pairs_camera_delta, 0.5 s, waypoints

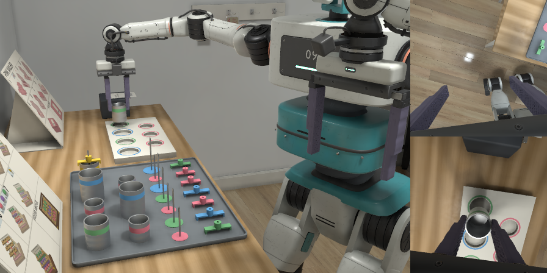R -309 -107 1611, 0 94 34, 96 -10 26, 50. L 237 36 746, 0 94 35, -65 -26 71, 128. Base. Camera 1351, -1 -94 -35

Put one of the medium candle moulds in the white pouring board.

R: position x=-4 y=+0 z=+16 rotation rx=+0.6 ry=+0.0 rz=-0.3 grip=-9 | L: position x=+7 y=+1 z=-4 rotation rx=-0.1 ry=+0.0 rz=-0.2 | base forward=+0 left=+0 turn_left=+0.0
